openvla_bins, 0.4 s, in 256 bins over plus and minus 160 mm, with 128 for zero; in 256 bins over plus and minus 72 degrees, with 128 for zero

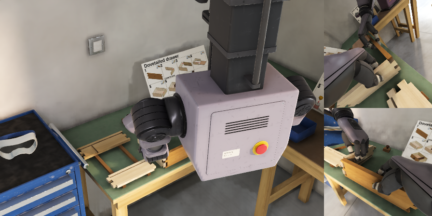R 118 182 1947, -37 88 30, -70 -47 53, 7, tips 15 36 124, 22 60 125, 5 57 126, -11 55 121, -29 53 109. L -21 199 1917, 1 83 56, -88 28 -39, 6, tips 15 -35 124, 21 -56 125, 5 -55 125, -11 -53 122, -29 -53 110. Base. Camera 1281, 1 -83 -55

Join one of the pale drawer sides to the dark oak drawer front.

122 130 125 128 128 128 0 128 128 128 128 128 128 128 128 128 128 128 128 128 128 128 128 128 128 128 128 128 0 128 128 128 128 128 128 128 127 128 128 128 128 128 129 127 128 128 128
